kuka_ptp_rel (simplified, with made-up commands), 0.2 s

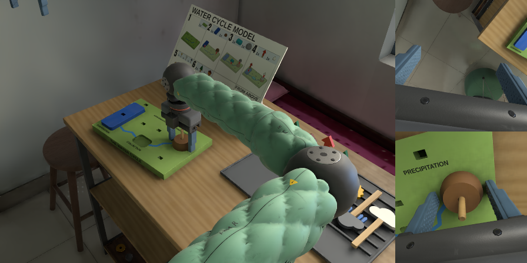R joints 87 21 -97 82 -92 82 -104, 868 16 36, 0 -1 -100, -24 -97 1, 68. L joints 106 55 -92 77 -84 102 -158, 875 523 337, 0 0 -100, 0 -100 0, 110. Torso joints 564. Camera 123 -431 776, 69 36 -63, 47 -88 0

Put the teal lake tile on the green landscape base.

R: PTP_REL {A1 0.40, A2 0.10, A3 0.25, A4 0.16, A5 0.31, A6 0.43, A7 0.00}
